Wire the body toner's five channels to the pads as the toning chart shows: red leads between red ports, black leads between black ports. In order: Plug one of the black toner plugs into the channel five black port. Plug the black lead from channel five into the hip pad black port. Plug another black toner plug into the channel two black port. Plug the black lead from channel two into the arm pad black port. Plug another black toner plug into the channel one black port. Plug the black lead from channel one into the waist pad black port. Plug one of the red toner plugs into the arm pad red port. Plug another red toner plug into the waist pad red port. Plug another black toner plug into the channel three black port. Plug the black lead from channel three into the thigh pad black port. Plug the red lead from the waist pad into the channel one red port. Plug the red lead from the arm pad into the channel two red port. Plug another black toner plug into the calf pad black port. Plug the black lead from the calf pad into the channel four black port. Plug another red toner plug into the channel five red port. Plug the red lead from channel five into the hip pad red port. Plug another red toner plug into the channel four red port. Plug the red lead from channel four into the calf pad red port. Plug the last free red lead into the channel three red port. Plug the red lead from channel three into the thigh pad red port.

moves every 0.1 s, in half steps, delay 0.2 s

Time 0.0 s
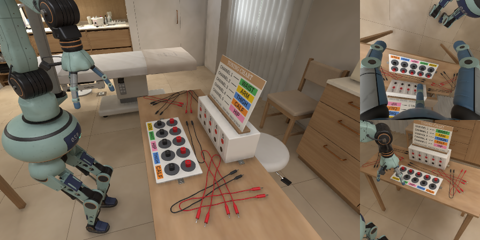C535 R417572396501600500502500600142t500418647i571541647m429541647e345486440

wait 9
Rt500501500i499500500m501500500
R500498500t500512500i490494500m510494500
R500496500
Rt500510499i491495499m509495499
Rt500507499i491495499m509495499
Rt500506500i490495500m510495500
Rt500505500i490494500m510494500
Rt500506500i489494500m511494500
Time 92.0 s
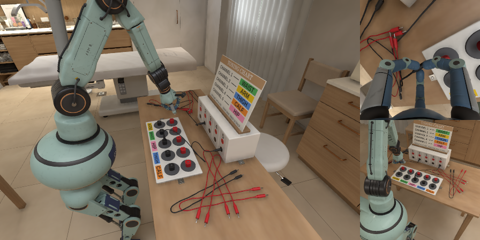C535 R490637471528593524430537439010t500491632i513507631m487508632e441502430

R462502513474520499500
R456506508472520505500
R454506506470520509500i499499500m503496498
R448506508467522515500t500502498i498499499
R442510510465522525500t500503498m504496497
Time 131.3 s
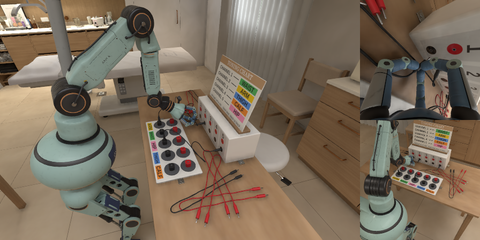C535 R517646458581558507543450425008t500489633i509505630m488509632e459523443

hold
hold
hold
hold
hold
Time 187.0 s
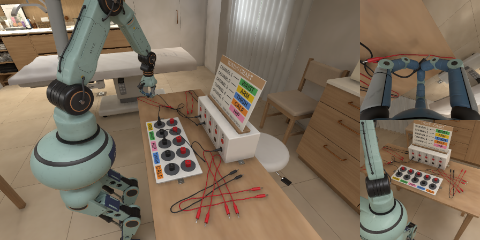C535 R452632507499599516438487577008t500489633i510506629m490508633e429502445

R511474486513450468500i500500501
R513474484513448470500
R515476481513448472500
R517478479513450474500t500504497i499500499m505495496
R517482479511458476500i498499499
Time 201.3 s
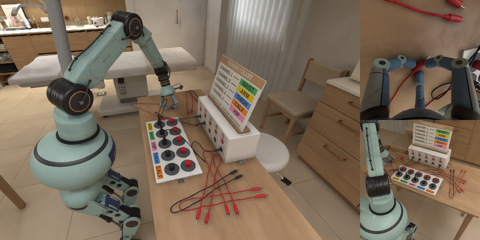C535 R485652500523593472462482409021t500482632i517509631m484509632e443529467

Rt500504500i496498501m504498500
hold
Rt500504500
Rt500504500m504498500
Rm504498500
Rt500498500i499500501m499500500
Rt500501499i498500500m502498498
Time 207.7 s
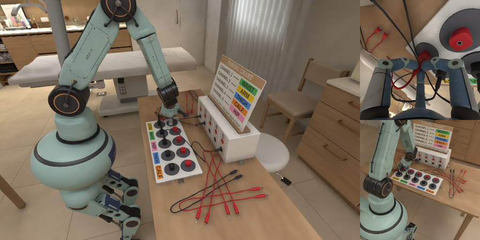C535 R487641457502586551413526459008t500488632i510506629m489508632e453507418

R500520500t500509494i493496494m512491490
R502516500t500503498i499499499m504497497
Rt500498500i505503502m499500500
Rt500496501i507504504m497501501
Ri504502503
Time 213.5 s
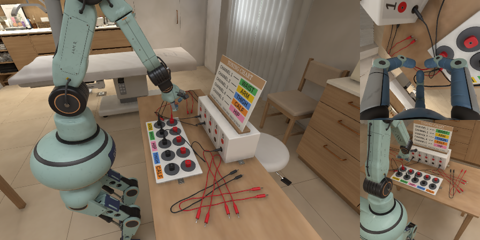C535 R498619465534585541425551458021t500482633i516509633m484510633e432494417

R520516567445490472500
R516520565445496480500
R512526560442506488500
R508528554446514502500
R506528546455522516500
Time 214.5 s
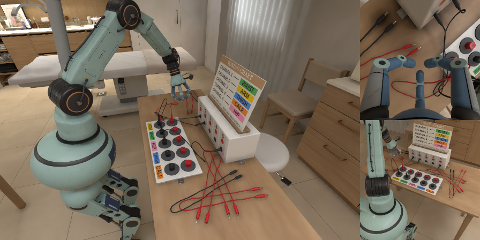C535 R503632490519592466415498447021t500482633i516509633m484510633e448522457

R525536527501518520500
R521528519502512512500
R514518511
R508508504500502500500
hold
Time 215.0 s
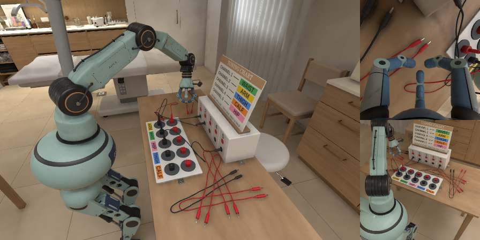C535 R508641496497593463410482460021t500482633i516509633m484510633e458541463

hold
R517514485500510498500
R529528471498520496500
R531534471498522494500
R523534479498520494500
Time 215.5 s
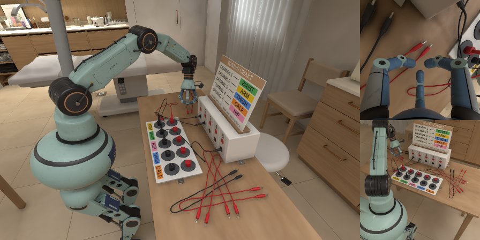C535 R512645492495593463406483470021t500482633i516509633m484510633e460544462

R515532485498514496500
R510528490498508498500
R506522494498504498500
R502518498
hold
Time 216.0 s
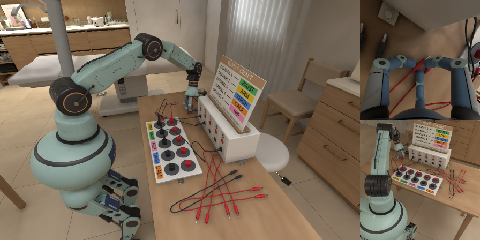C535 R516652489494592462403485479021t500482633i516509633m485510633e464551461

R500510498500500500500
Rm499498501
Rm498498501
Rt500505500i496498501m502496501
Rm503497501
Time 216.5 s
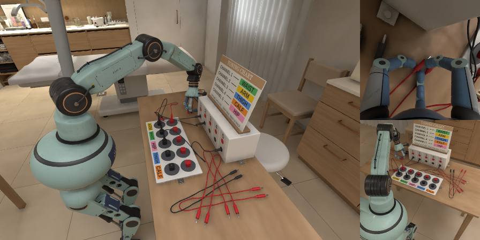C535 R516652489494593463403485479021t500482633i517509632m485510632e464551461

Rt500505499i496498500
Rt500505500i495498500m504496500
Rm504496500
Rt500499500m502498499
Rm500499499
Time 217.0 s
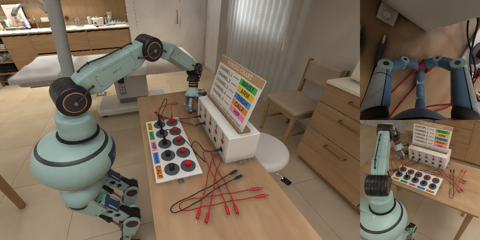C535 R516652489494592462403485479013t500488634i516508633m488508634e464551461

Ri495498500
Ri497499500
Rt500502499i497499499m503497498
Rt500504498i494497497m506496497
Rt500505497i493497496m507495495
R500508502m506495496
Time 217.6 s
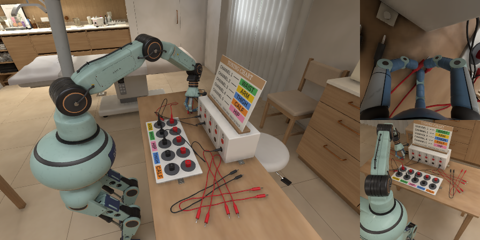C535 R515652489494592462403485480013t500487632i515508632m488508632e464551461

R502498504
R502484510i498499500
R503468516
R503456520t500503498i501501502m503495497
R503450522
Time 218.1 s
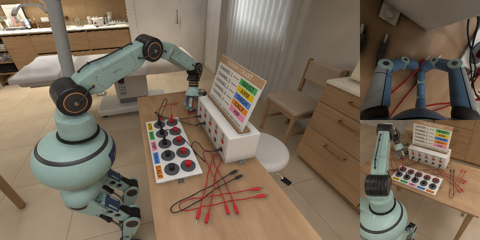C535 R516650490494592462403485479007t500488632i509505628m491509632e463551462

R503454520
R501472514
hold
R500500500
hold
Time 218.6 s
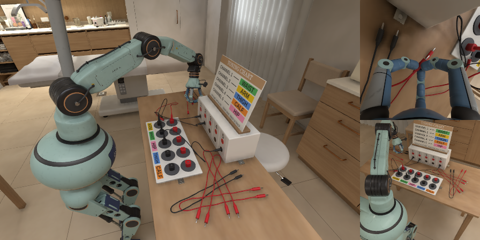C535 R517640495494592462403486479008t500488632i510506629m490508632e462549463

R498498500500500498500
R486484495502504488500
R472468491507506478500
R462458487511506472500i499500500
R461456485513506470500t500504498i499499500m504495497
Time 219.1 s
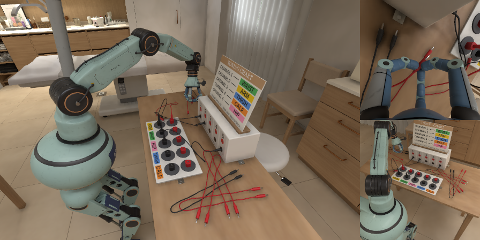C535 R514636494502593464402495481008t500488632i510506629m490508632e458539461

R461456483517504469500i498499499m505495496
R461458479519502469500i499499500
R461458471525502471500t500503498i501500501m504496497
R461458465529504473500
R460460456533504475500i501501501
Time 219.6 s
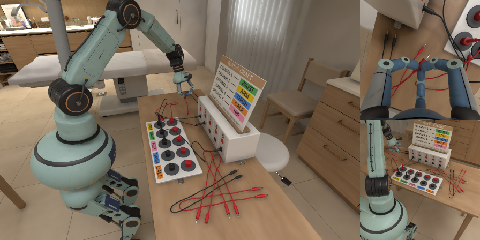C535 R503623488531594483405530489007t500488633i509505629m490508633e443512448

R462462449539502479500m503496497
R464464435544498488500
R469470421550496494500
R479482413550496502500t500504497i499500500m504495496
R489496412546496510500i498499499m505495495
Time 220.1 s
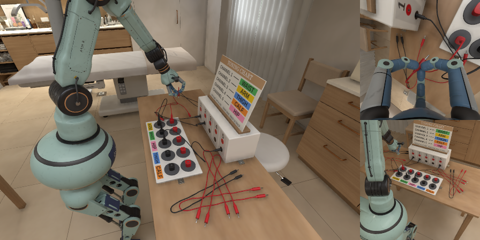C535 R494613472544587521411545504008t500488632i510505629m490508633e426493424

R499514412539498515500i499499500m504495496
R501532410533496519500t500503498i500500501m503496497
R499554414517486517500i501501501
R499572422506474510500
R498574446508472510500i500500501m504495496
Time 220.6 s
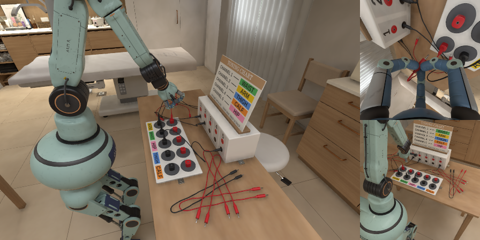C535 R493621448530582548405531507007t500489632i509505629m491508633e430493412

R497566468514478511500t500504498i499499500m505495496
R499546484512488508500t500503498m504495496
R498524494506496504500i501500501m503496497
R498508500
R500502500500500500500i501501501
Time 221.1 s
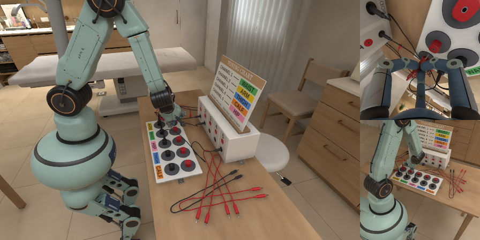C535 R493634441517579558403524495007t500489632i509505629m491508633e450503407

R500500500
hold
hold
hold
R500502498
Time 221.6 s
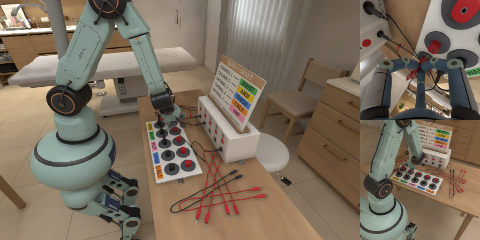C535 R492634441517579558403524495007t500489632i509505629m491508633e450504407

R502506490
R503510486
R498514496
R496516508
R494514512
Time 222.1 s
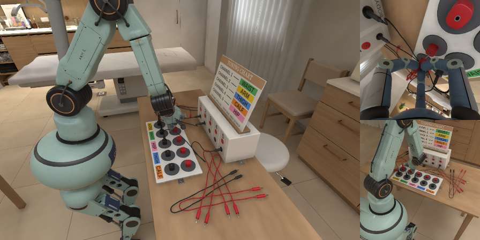C535 R492637440517579559403524495008t500488632i509505629m491509633e452505406

R496512510
hold
R500504500500498500500
R500502494496496498500
R500500490492494498500
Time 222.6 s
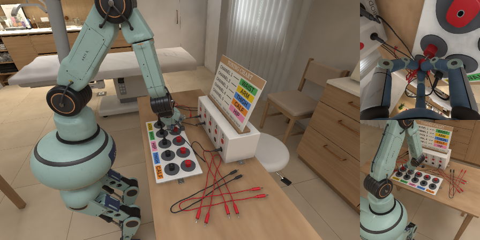C535 R492639441517580558403525494008t500488632i509505629m490508633e454507407

R500500490488492498500i499500500m504495496
R502500488488492498500m505495496
R500502488488492498500t500504498i498499499
R501504486488492498500
R500506488
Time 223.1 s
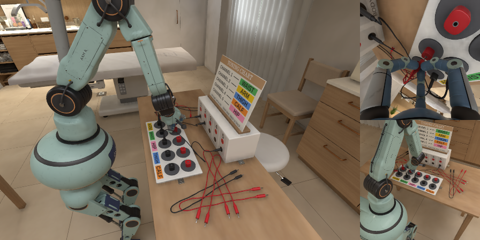C535 R492639439515584552404526486007t500488632i509505629m490508633e452505408

R500506494
R500506498
R502504502
R502504504
hold
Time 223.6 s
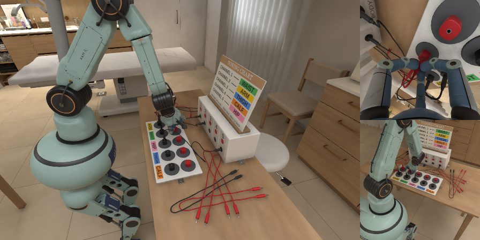C535 R492640437515586549405526483007t500488632i508505629m490509633e452505408

hold
hold
R500512500t500509495i494497496m512491490
R500520500t500509494i493496494
Rt500503498i499499499m504496497
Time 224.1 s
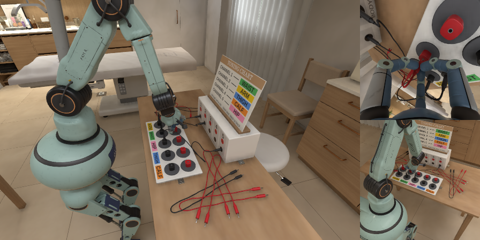C535 R492641438515586549405526483005t500489632i506504628m490509632e453505408

R500510498t500498500i503502502m499500500
Rt500496500i506503503m497502500
Rt500496500m496502500
R502500502
Rt500498500i503502501m498500500
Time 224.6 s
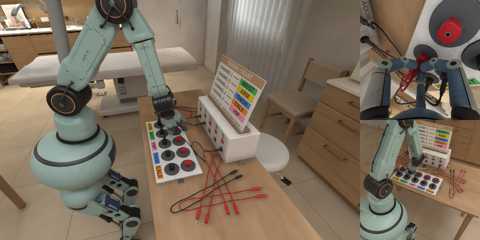C535 R492643437514586549405526483013t500485632i510506629m487510632e454507408

Ri503502502m499499500
R500496500i503502502
R502480504i502501502m499499500
R504468506i502501502
R502472504
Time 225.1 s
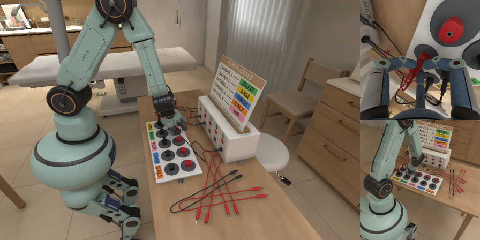C535 R492641438515586549405526483017t500483632i514508631m486509632e453506408

R500484502
hold
hold
Rt500505500i496498500m504497500
hold
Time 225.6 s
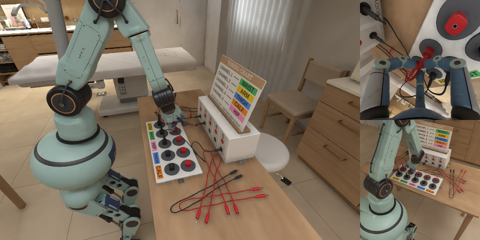C535 R492637438515586549405526483018t500483632i515509632m485509633e449503409

Ri496497500m504497500
Rt500504501i496497500m504497500
Rt500504501i500499500m505498500
Rt500504501i500501500m501500500
Rt500504497i494497496m506497496
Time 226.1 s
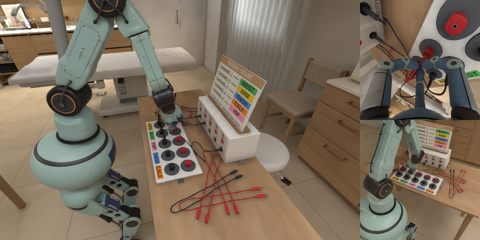C535 R492637438515586549405526483007t500490633i511506633m490506634e449503409

Rt500511491i483491487m516491486
Rt500516485i477486478m523486477
Rt500517486i476486478m523486477
Rt500518484i475486476m525485474
R502504502
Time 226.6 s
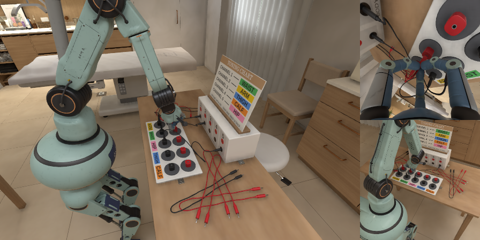C535 R492637438515586549405526483003t500492633i509505631m491505633e449503409

R502510500t500519483i479488480
R500516500
R500522500
R500526500
R500522500
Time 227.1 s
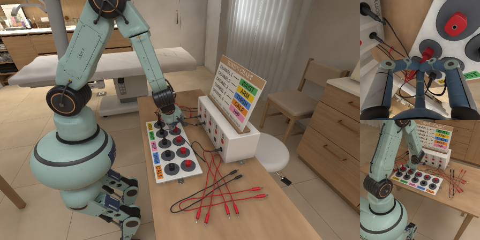C535 R492638438515586550405526483001t500492632i506503629m491505633e451504408

R502524502
R502524502498500502500
R502524504
R502522504
R502510504
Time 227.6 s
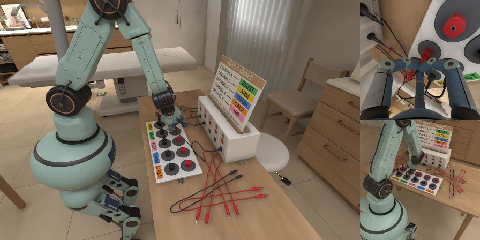C535 R492638438515585550405526483002t500491632i506503628m491505632e451504408

R502500502t500520485i480489483m525486476
Rt500513490i486492489m519490483
R502504502t500501496i499500498m505497493
R502506502t500491500i509505503m494503499
Rt500490501i511507504m492504500
